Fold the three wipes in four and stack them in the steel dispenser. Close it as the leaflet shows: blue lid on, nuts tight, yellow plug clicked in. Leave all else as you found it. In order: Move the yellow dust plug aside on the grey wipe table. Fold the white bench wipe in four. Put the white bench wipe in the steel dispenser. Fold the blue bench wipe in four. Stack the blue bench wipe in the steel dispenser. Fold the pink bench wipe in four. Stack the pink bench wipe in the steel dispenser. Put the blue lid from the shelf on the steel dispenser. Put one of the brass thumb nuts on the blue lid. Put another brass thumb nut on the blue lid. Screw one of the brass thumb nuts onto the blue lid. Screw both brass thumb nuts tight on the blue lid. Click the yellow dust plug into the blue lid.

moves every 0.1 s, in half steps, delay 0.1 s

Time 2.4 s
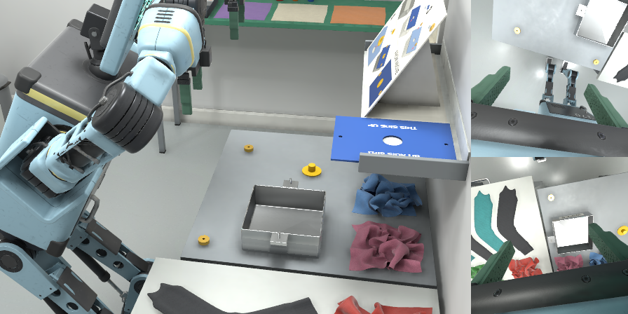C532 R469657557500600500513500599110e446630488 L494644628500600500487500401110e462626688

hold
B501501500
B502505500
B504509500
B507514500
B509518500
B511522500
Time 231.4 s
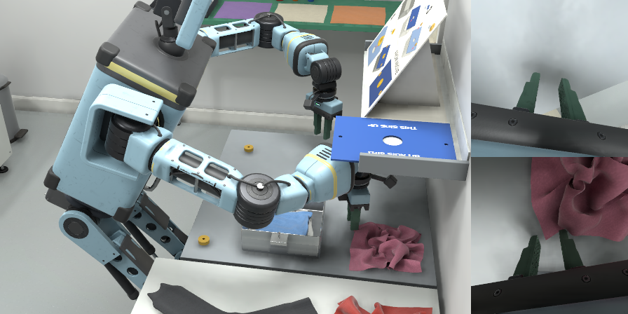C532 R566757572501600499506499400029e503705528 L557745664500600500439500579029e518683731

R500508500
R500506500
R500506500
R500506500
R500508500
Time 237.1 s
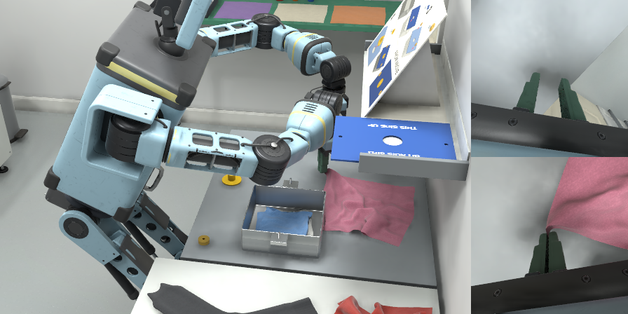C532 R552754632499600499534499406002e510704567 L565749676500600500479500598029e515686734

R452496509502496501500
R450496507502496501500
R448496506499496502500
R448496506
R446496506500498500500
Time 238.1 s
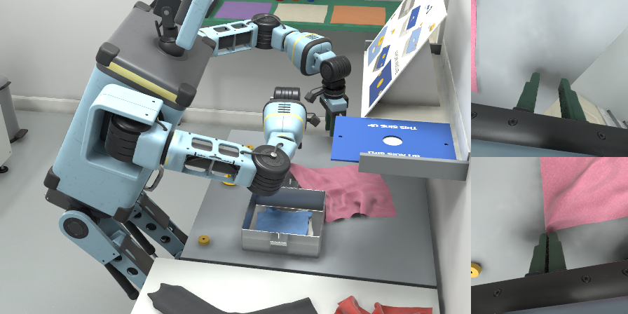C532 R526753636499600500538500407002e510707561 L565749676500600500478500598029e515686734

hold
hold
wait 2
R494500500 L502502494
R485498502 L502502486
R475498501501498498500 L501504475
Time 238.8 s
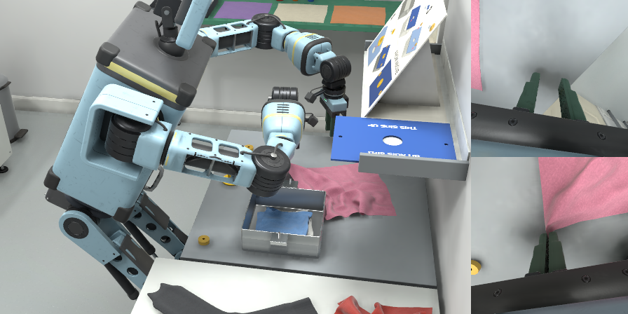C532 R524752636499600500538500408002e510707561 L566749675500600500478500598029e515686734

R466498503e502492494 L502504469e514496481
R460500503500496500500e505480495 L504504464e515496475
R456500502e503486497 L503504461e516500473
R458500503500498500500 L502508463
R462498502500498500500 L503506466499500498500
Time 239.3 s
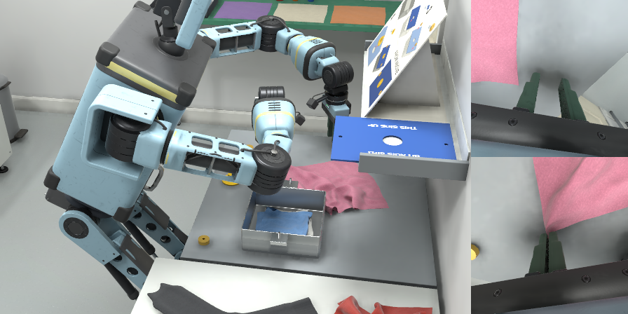C532 R514752637500600500540500408002e510705560 L566750667500600500478500598029e519686728

R470498502 L503502474
R479500500500498500500 L501502484
R489500501 L500502492
hold
hold
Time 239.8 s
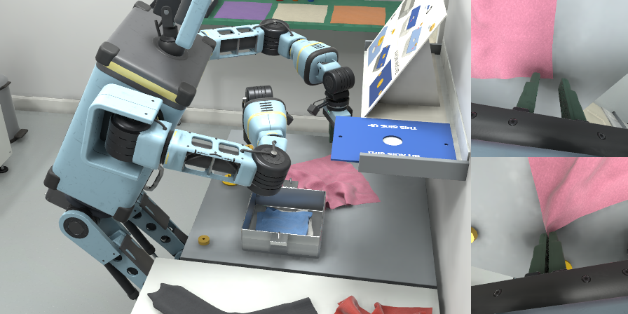C532 R507752637500600500541500409002e510706560 L567751661501600500478500598029e521687724

hold
L500502500500498500500
L500504500500496500500
L500508500502490501500
L500510500502486501500
L500512500499486502500
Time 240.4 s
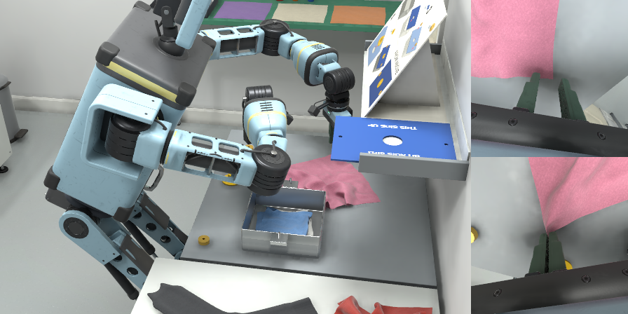C532 R507752637500600500541500409002e510706560 L567752661501600500474500597029e522687723

L502512501499484502500
L502512501500484500500
L500512500500484500500
L500512500500484500500
L502512501500486500500
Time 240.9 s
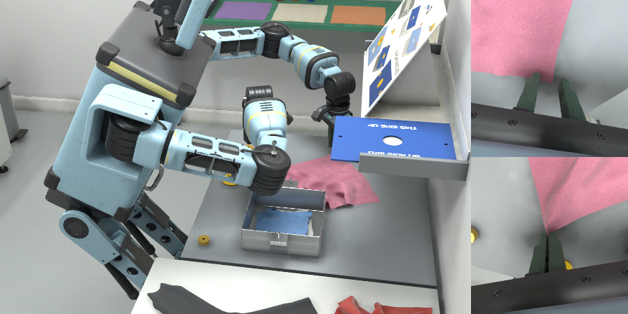C532 R507752637500600500541500409002e510706560 L567756661500600500460500592029e522689723

L500510500500490500500
L500506500500494500500
hold
hold
hold
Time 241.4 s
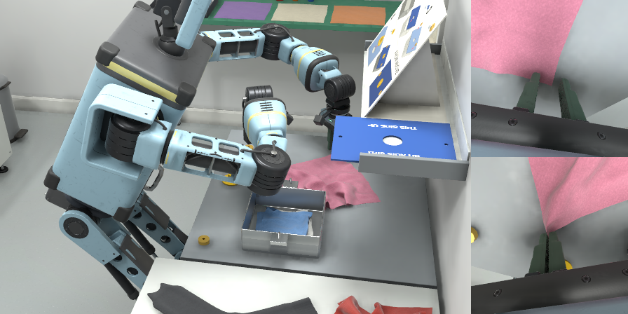C532 R507752637500600500541500409002e510706560 L567758661500600500453500588029e522690723

L500502500
L500506500
L500508500
L500508500
L500506500
L500506500
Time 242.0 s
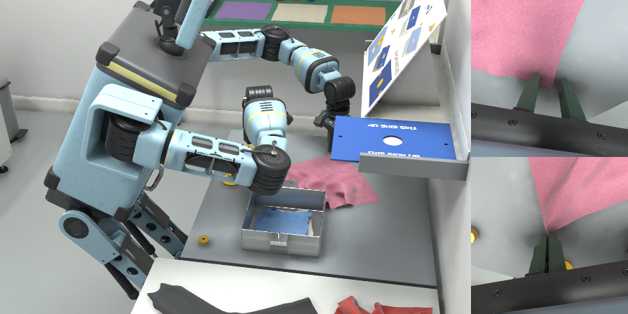C532 R507752637500600500541500409002e510706560 L567759661500600500453500588029e522691722

L500506500
L500506500
L500504500
L500500500
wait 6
L500504500
L500506500
hold
L500508500502498501493
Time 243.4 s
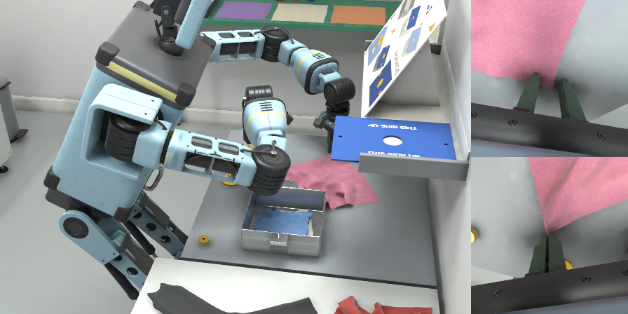C532 R507752637500600500541500409002e510706560 L567760661500600500453500588029e522692722

hold
hold
hold
L497506503500500500490
L497506503500500500489
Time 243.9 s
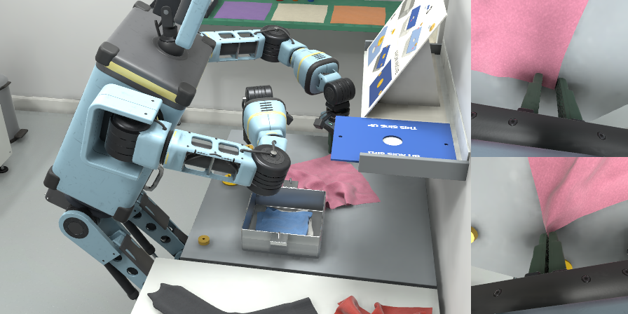C532 R507752637500600500541500409002e510706560 L567760661500600500452500588012e522692722

L499506502
L499508502501500502500
L499508502501500502494
L499508502502500501494
hold
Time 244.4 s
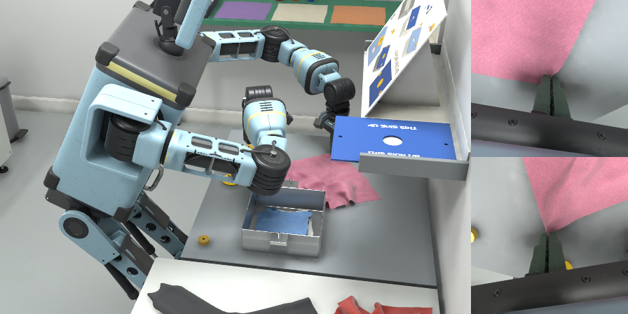C532 R507752637500600500541500409002e510706560 L567760661500600500452500588002e522692722

hold
hold
L499506502
hold
L499508502
hold
hold
hold
hold
L499506502
hold
L499508502
hold
hold
hold
hold
hold
hold
L499506502
hold
L499508502
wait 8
L499506502
hold
L499508502
hold
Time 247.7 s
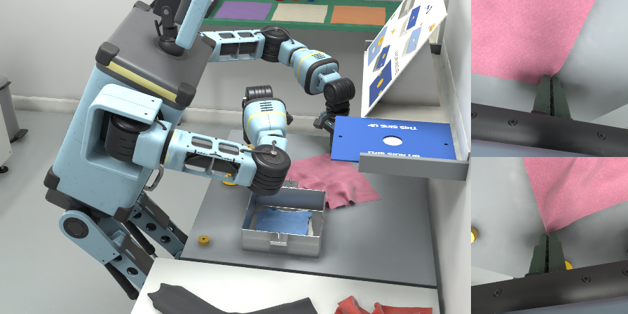C532 R507752637500600500541500409002e510706560 L567760661500600500452500588002e522692722

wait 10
L499506502
hold
L499508502
hold
hold
hold
hold
hold
R499498498500498500500 L495502505
R495496495500496500500 L489496509
R492492492500494500500 L482484514
R489488488500492500500 L477470516
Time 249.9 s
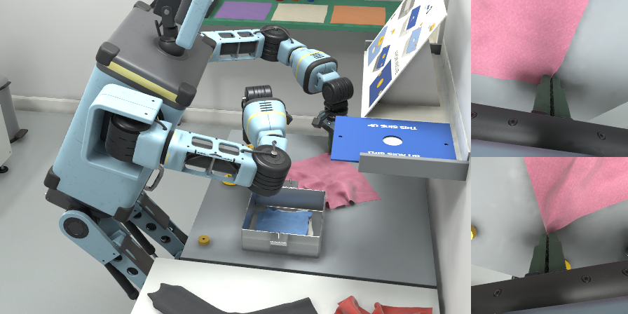C532 R506751636500600500544500410002e510706559 L565759662500600501452500588002e520691725

R489486487500490500500e504486487 L472464517499496502500
R492484485499488502500e506474485 L470466518499494502500
R496480484499484502500e507464481 L467466520500492500500
R499478483500482500500e506470479 L467464522500488500500
R497476481500480500500e503478482 L467466520500482500500
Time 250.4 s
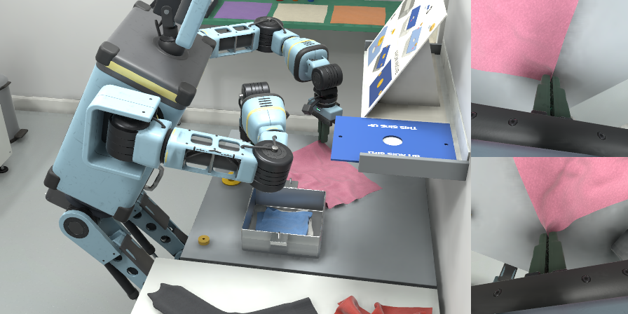C532 R505747632500600500554500416002e511700556 L557750667500600500448500585002e517687731

R499474481499480502500 L467468520499478502500
R499472481500478500500 L469466522499476502500
R499472483500476500500 L467466522500476500500
R501470484500474500500 L467466520502474501500
R501468484500476500500 L466466517502474501500
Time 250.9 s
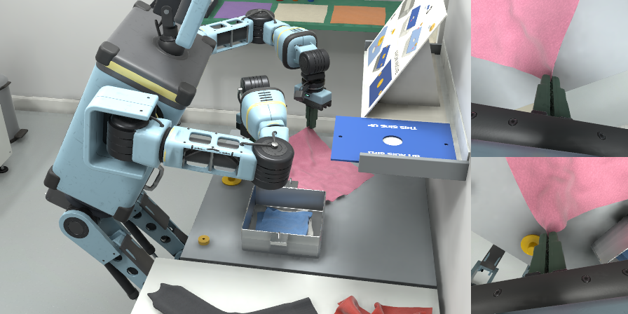C532 R504739627500600500570500429002e512695551 L548740673500600500431500572002e511683740

R500468485500476500500e503460488 L467466515500474500500
R499468487500476500500e503450488 L467464514500474500500
R501466488500478500500e501460490 L467464514499476502500
R503464488500478500500e499472487 L467464514499478502500
R505464489500478500500 L465464513500480500500
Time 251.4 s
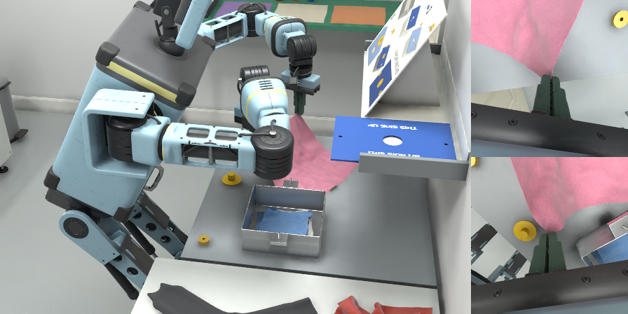C532 R505729623500600500585500448002e512684546 L538730677500600500414500551002e504679747

R503464490499480502500 L466462511502480501500
R503462490499482502500e498464493 L466462511501482502500
R505460491500482500500e496448493 L468462512500484500500
R504458493501484498500e496458493 L468462510500484500500
R504460495500486500500e497474495 L469460508500484500500
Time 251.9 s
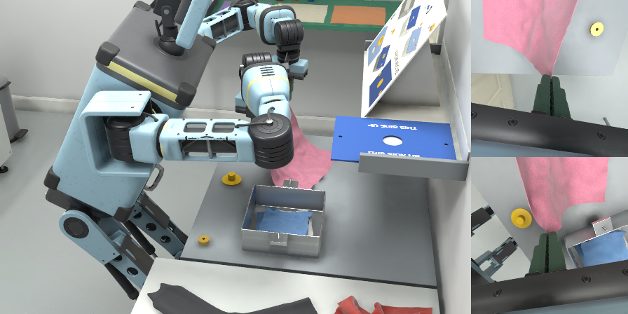C532 R506718620500600500593500464002e511674544 L529719680500600500407500536002e499675751

R504460495500486500500e497474497 L474460505499486502500
R503458497500486500500e494460498 L476458506499488502500
R502456499500488500500e493450496 L476456506500490500500
R502456499500490500500e492458498 L476456506502490501500e495490505
R502454499500490500500 L478456504500490500500e492476500
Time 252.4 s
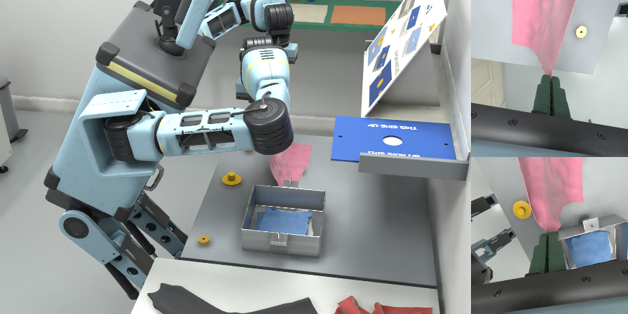C532 R506706620500600500597500475002e510664543 L522707682500600500403500525002e497671753

R503456497500490500500 L481456503499490502500
R501454498500490500500e489460501 L482452503500492500500
R502452499500492500500e485450500 L482452503500492500500
R502456499500492500500e487460501 L485454502500492500500
R502460501500492500500e491472502 L487458503501492502500
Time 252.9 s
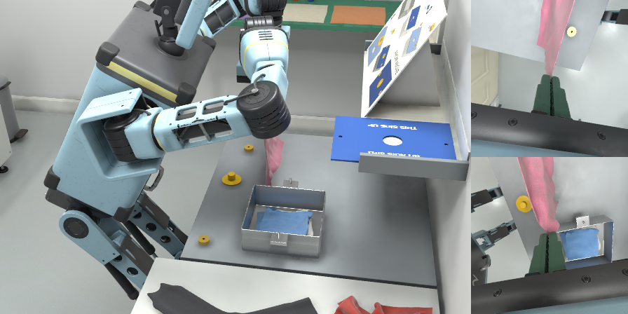C532 R507694619500600500599500484002e507654543 L517694683500600500401500516002e495665753

R500468500500494500500e491476502 L491468502501494502500
R500480500500496500500e491478502 L496480501500496500500
R500490500 L498490501
hold
hold
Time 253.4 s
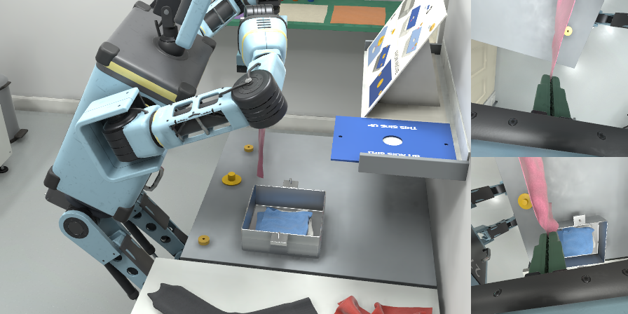C532 R507689619500600500599500487002e505650543 L516689683500600500401500513002e495663752

hold
hold
hold
hold
hold
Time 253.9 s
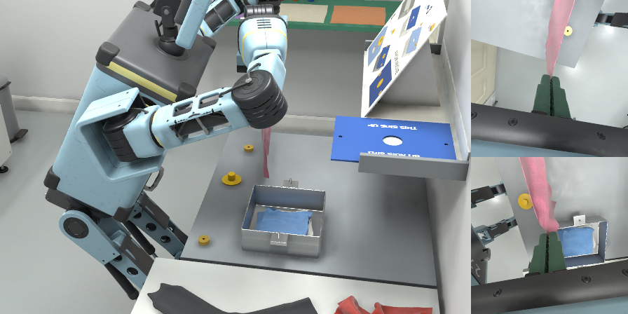C532 R507689619500600500599500487002e505650543 L516689683500600500401500513002e495663752

hold
hold
hold
hold
hold
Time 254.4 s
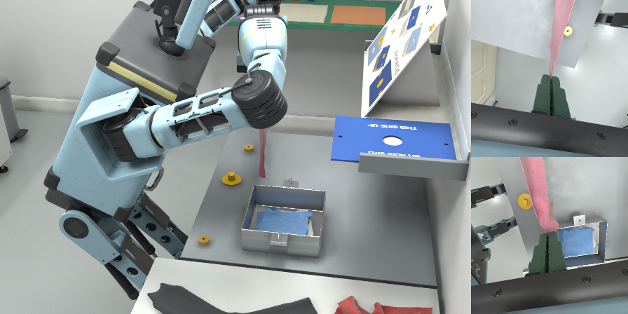C532 R507689619500600500599500487002e505650543 L516689683499600500401499513002e495663752

hold
hold
hold
R498506499 L498506499
R496514499 L496514501
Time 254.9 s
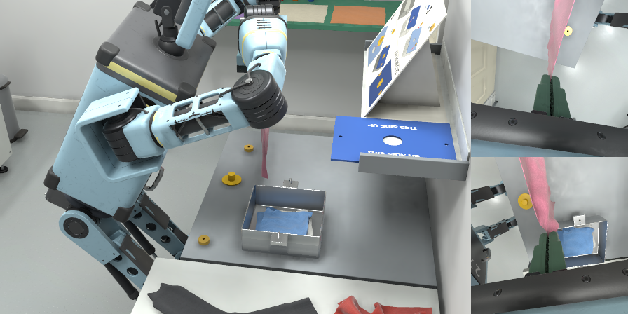C532 R507689619500600500599500487002e505650543 L516689683500600500401500513002e495663752

R496522499 L496522501
R500528500 L500528500501498498500
R513530497 L513530497
R526528495 L526526497
R535522495 L535522495
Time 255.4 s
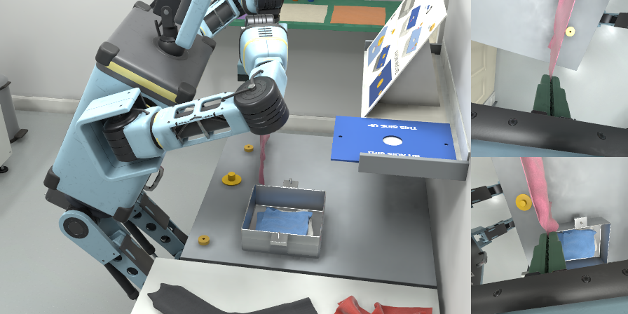C532 R508696619500600500599500487002e506653542 L517696683500600500401500513002e495665753

R538518496 L539518494
R537516496 L537518496
R533520495 L532518497
R533522495 L530522496
R530524496 L530524496
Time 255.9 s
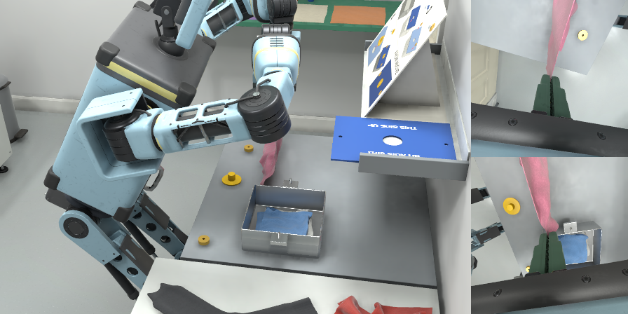C532 R519702617500600500599500487002e508659541 L527702682500600500401500513002e499668751

R530526496 L530526496498500499500
R528528496 L530528496
R528528496498500499500 L530528496500500500500e508502494
R528530496 L528528496e508500494
R528528496 L528526497e510508493
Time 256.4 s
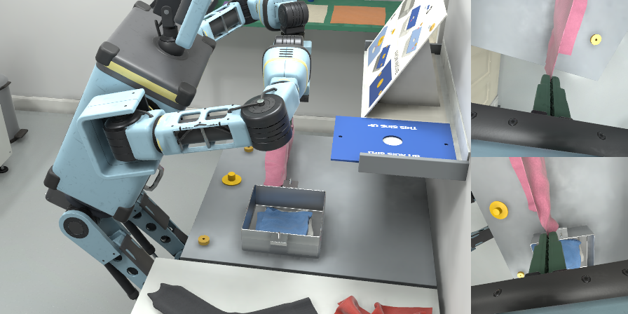C532 R526709616500600499599500487002e509663541 L535709681500600500401500513002e501670749

R530528498 L528528497
R530526498 L530526496
R530526496 L530526496
R531526494 L530526496
R530526496 L530526496
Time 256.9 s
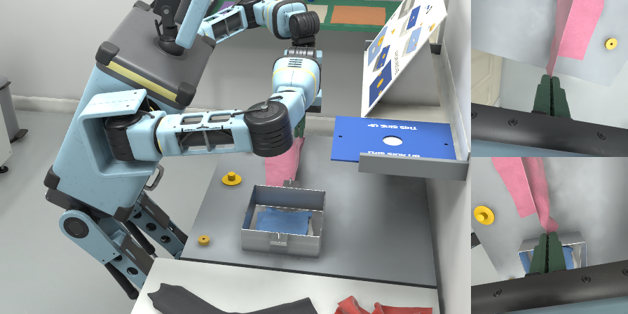C532 R534716615500600499599500487002e510667542 L543716680500600500401500513002e504673747

R530526496 L530526496
R528526496 L530524496
R528524497 L528524496
R526520497 L526522497
R519516497 L519516499
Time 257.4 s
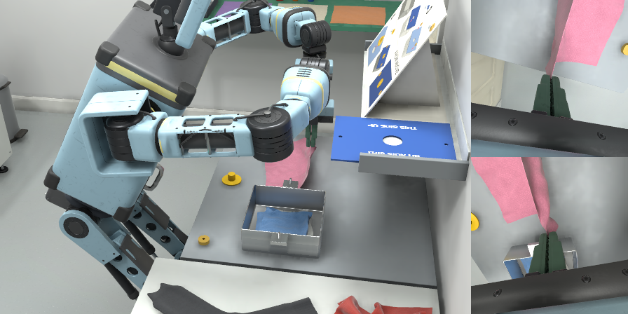C532 R542723614500600500599500487002e511672544 L551723678500600500401500513002e508676743

R513512497 L513510499
L507504498
hold
L500500500
hold
hold
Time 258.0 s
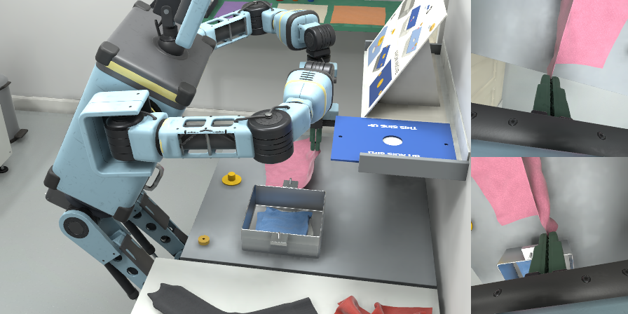C532 R545725614500600500599500487002e511673544 L553725678500600500401500513002e509677742

R496502501 L496502501
R491506502 L489506501
R483512501500498500500 L481510501
R477514502 L474514503
R474518503502498501500 L472518504e485500517
